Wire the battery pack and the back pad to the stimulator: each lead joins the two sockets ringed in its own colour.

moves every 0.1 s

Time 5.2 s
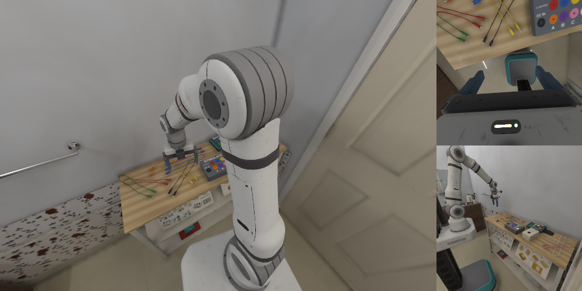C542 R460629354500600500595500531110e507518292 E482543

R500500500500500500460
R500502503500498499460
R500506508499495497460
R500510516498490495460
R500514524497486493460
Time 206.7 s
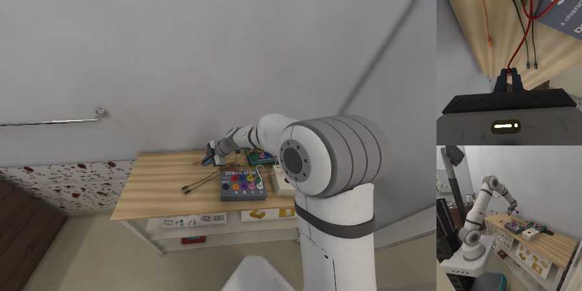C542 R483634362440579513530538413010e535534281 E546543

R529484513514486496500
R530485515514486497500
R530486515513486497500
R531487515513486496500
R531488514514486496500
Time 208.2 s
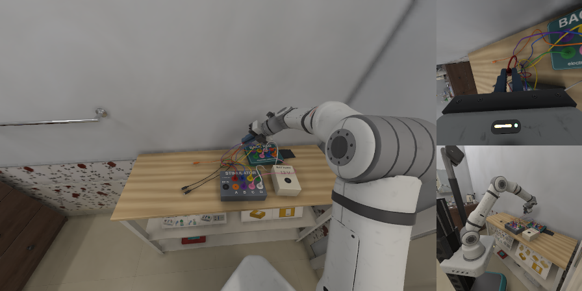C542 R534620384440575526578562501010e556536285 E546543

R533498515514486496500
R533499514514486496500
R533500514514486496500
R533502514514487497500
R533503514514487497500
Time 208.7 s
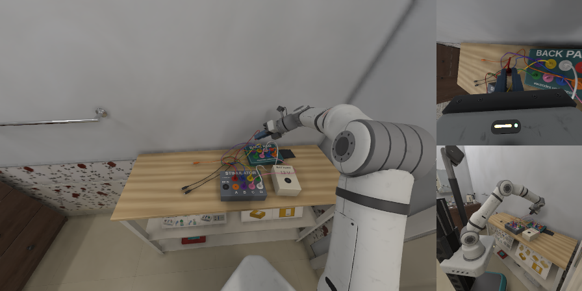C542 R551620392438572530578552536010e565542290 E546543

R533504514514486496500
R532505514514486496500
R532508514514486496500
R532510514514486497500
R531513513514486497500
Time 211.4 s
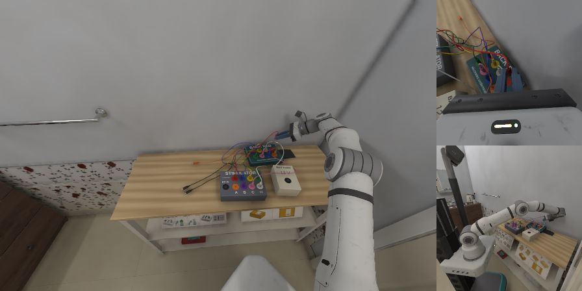C542 R583633407430564530538500592010e587576307 E546543

hold
hold
hold
hold
hold
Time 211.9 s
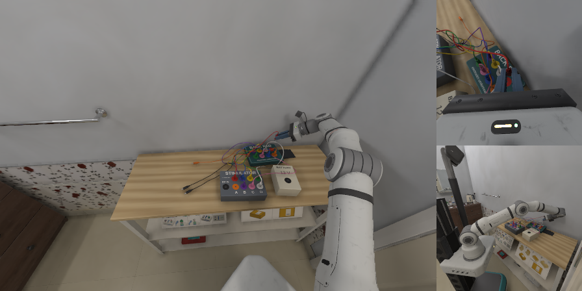C542 R583633407429564530539500592010e587576307 E546543

hold
R501509500
R501518501
R501525500
R499524499
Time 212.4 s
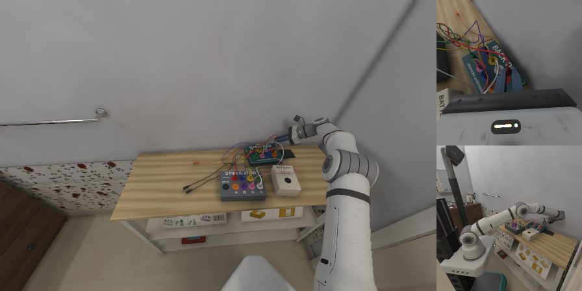C542 R583641407429564530538500592010e587579308 E546543

R498518496
R496512494
hold
R499501498
hold
hold
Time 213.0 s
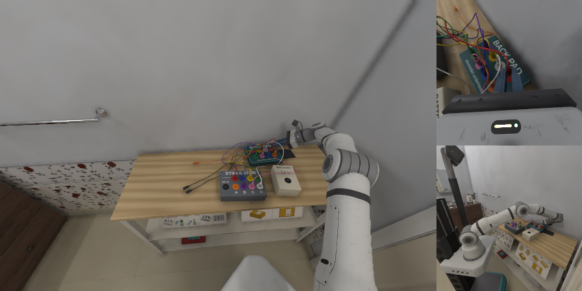C542 R582645406429564530538500592010e587578308 E546543

hold
hold
R498503497
R497506494
R498507495
R500506498
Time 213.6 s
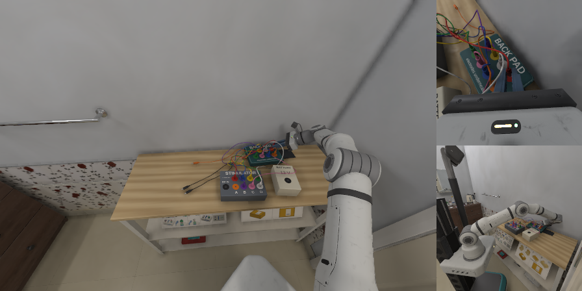C542 R582647404429564530539500592010e587577308 E546543

R500506500
R499504501
R499503500
R499504500
hold
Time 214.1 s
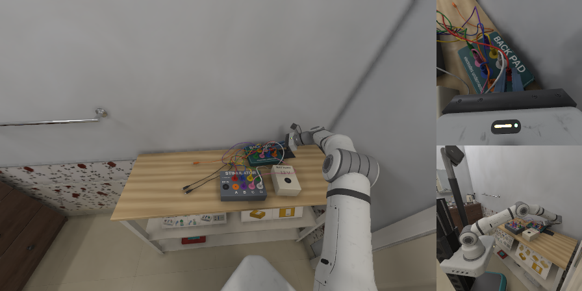C542 R582649404429564530539499592010e587578308 E546543

hold
hold
R499506500
R500510500
R499513500
R500515500499500499500
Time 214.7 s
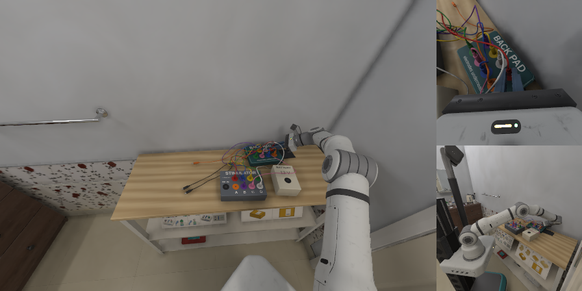C542 R582650405429564530538499592010e588579309 E546543

R500516500
hold
R500513500
R500510500
R500509500
hold
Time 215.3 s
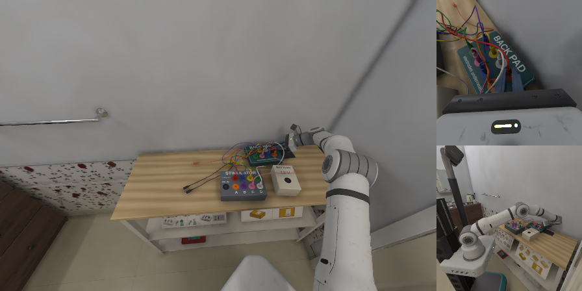C542 R582650405429564530539499592010e588579309 E546543

hold
R500512500
R500516500
R500519500
R500522500
R500523500
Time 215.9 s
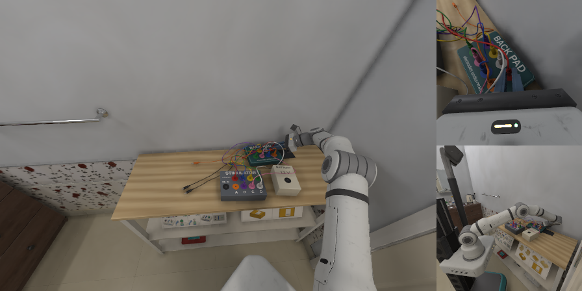C542 R582650406428563531538499592010e588580310 E546543

R500522500
R500516500
R500510500
R500509500
hold
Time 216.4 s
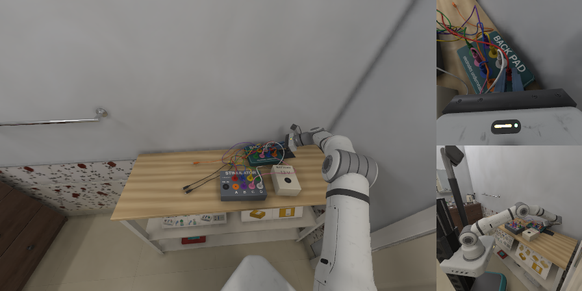C542 R582650405429564530538499592010e588579309 E546543

hold
R500508500
R500511500
R500516500
R500521500
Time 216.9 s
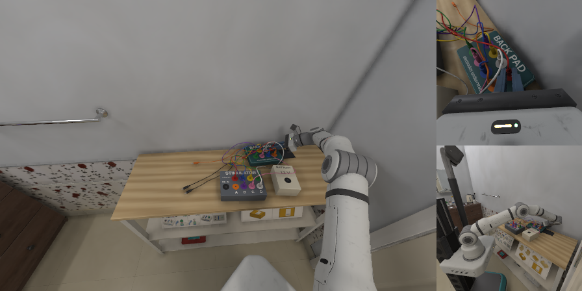C542 R582650405429564530538499592010e588580310 E546543

R500526500
R500529500
hold
R500526500
R500520500
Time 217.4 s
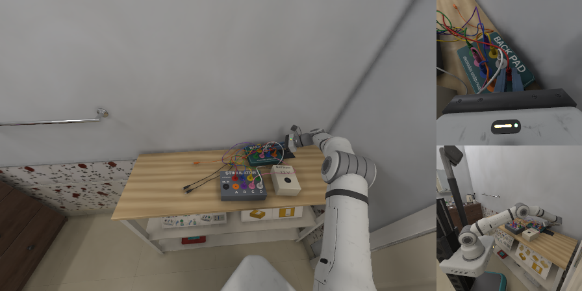C542 R582650406428561531538498592010e589581310 E546543

R500515500
R500510500
R500507500
hold
hold
R501510499
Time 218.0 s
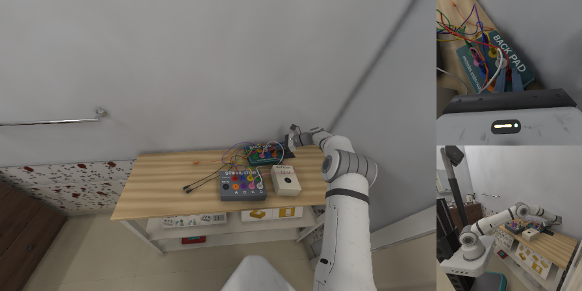C542 R581651405429564530539499592010e587579309 E546543

R501515499
R501519499
R501524500
R501523500
R501527500
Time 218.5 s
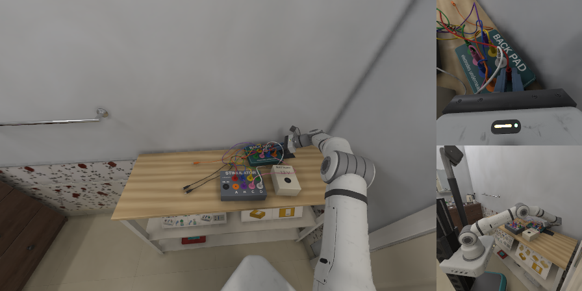C542 R582652406428563531538499592010e588581310 E546543

R501528500
R501526499
R501519499
R501512500
R501505500
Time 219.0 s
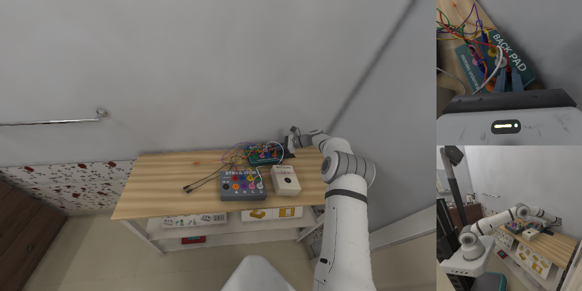C542 R581653405428562531538499592010e588581310 E546543

R501500499
R502499499
hold
hold
hold
R502499499500500500510
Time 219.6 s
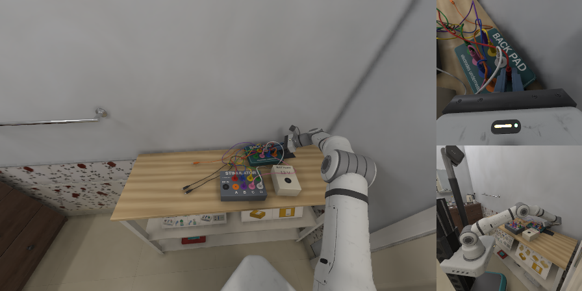C542 R581652404429564530538500592010e587580309 E546543

hold
hold
hold
R504496498498501499500
R513488495496504500500
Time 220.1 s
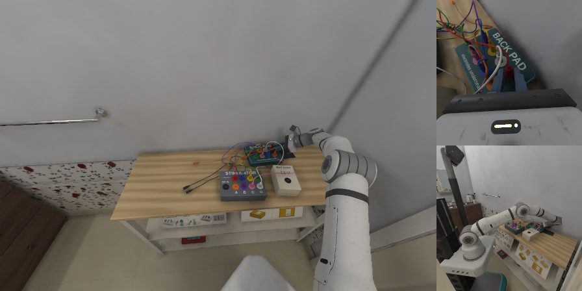C542 R582652404430565529539501592020e587579308 E546543

R523477490492507501500
R531469487488510501500
R535462486486512501507
R536460486486513501500
R534459486485513501500
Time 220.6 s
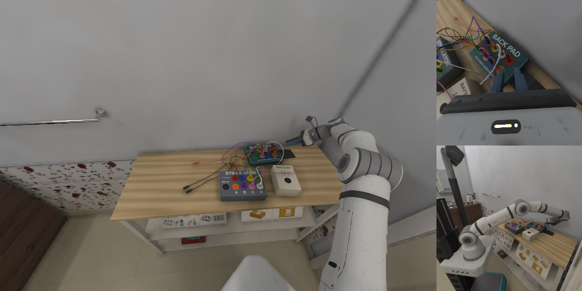C542 R598635398434569529555519581026e593572302 E546543

R532459487485513501500
R521464489485513501500
R502474491485513502500
R483484493485513502500
R470491494485512501500
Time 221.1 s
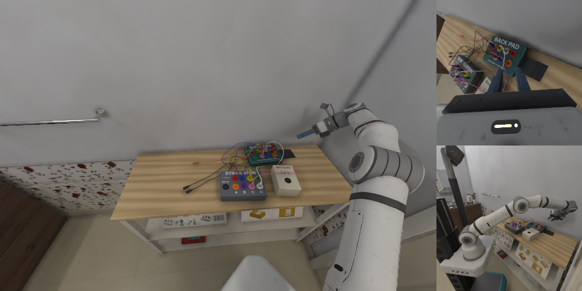C542 R604620392438575524571540558027e593566298 E546543

R462496495485512501500
R456499496485513501500
R452501496486513501500
R449503496486513501500
R447505496485513501500
